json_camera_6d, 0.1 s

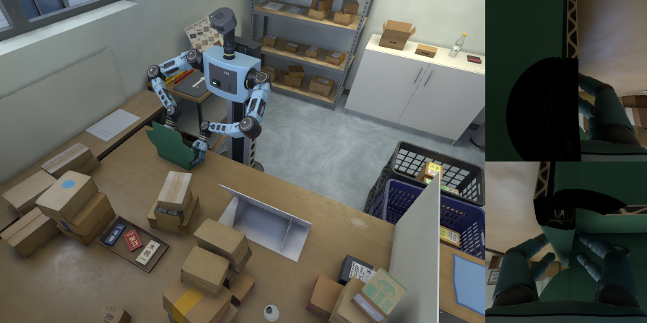R -480 -92 1650, -34 93 15, 86 38 -33, 35, tips 19 -26 131, 19 25 131, -19 25 131, -19 -26 131. L -285 4 1590, -39 92 7, 86 39 -33, 3, tips 19 8 130, 19 -11 130, -19 -11 130, -19 8 131. Base. Camera 1186, 3 -70 -72
{"right": {"position": [-0.480, -0.092, 1.650], "rotation": [0.367, -0.018, 0.930, 0.865, 0.375, -0.334], "gripper": 0.035, "thumb": [0.019, -0.026, 0.131], "index": [0.019, 0.025, 0.131], "middle": [-0.019, 0.025, 0.131], "ring": [-0.019, -0.026, 0.131]}, "left": {"position": [-0.285, 0.004, 1.590], "rotation": [0.330, 0.068, 0.941, 0.861, 0.387, -0.330], "gripper": 0.003, "thumb": [0.019, 0.008, 0.130], "index": [0.019, -0.011, 0.130], "middle": [-0.019, -0.011, 0.130], "ring": [-0.019, 0.008, 0.131]}, "base": [0.000, 0.000, 0.000]}

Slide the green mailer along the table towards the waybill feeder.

{"right": {"position": [-0.478, -0.118, 1.625], "rotation": [0.380, -0.060, 0.923, 0.865, 0.377, -0.332], "gripper": 0.038, "thumb": [0.019, -0.027, 0.131], "index": [0.019, 0.028, 0.131], "middle": [-0.019, 0.027, 0.131], "ring": [-0.019, -0.028, 0.131]}, "left": {"position": [-0.285, 0.006, 1.590], "rotation": [0.326, 0.074, 0.943, 0.863, 0.383, -0.328], "gripper": 0.000, "thumb": [0.019, -0.010, 0.121], "index": [0.019, 0.017, 0.112], "middle": [-0.019, 0.018, 0.113], "ring": [-0.019, -0.020, 0.113]}, "base": [0.000, 0.000, 0.000]}
